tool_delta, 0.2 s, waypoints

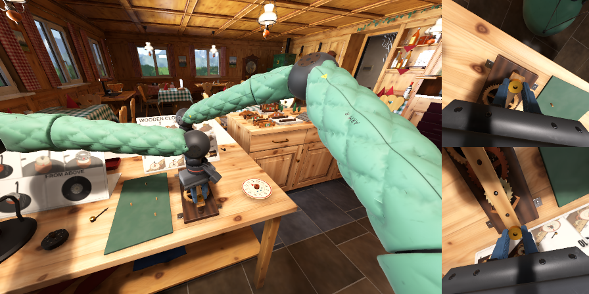R -162 406 681, 0 100 0, -100 0 -9, 25. L -74 406 403, 0 100 0, -84 0 -55, 27. Base. Camera 496, 0 45 89, 100 0 0

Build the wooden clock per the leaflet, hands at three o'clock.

R500500504500500556475 L499500502500500557473
